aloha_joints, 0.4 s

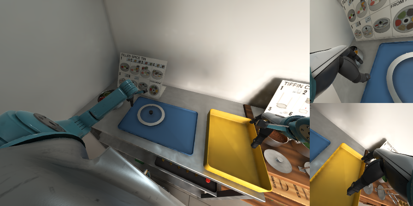R joints 46 29 -34 119 28 -104 43, 488 -179 224, 0 0 -100, 100 0 0, 96, tips 15 -12 123, 21 106 124, 4 106 125. L joints 12 41 -8 112 6 -104 75, 423 446 101, 0 1 -100, -42 -91 -1, 25, tips 15 -19 124, 15 -75 125, 6 -43 74. Torso joints 394. Base. Head 33 46. Camera 109 44 601, 58 38 -72, 54 -84 0
[0.218, 0.713, -0.134, 1.958, 0.104, -1.808, 1.304, 0.26, 0.015, -0.019, 0.124, 0.015, -0.075, 0.125, 0.006, -0.043, 0.074, 0.798, 0.511, -0.595, 2.080, 0.483, -1.821, 0.755, 1.00, 0.015, -0.012, 0.123, 0.021, 0.106, 0.124, 0.004, 0.106, 0.125, 0.394, 0.000, 0.000, 0.000, 0.575, 0.808]

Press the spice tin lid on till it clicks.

[0.343, 0.628, -0.336, 1.973, 0.094, -1.755, 1.189, 0.27, 0.015, -0.018, 0.124, 0.016, -0.075, 0.125, 0.006, -0.043, 0.074, 0.797, 0.511, -0.594, 2.079, 0.484, -1.819, 0.755, 1.00, 0.015, -0.012, 0.123, 0.021, 0.106, 0.124, 0.004, 0.106, 0.125, 0.394, 0.000, 0.000, 0.000, 0.575, 0.809]
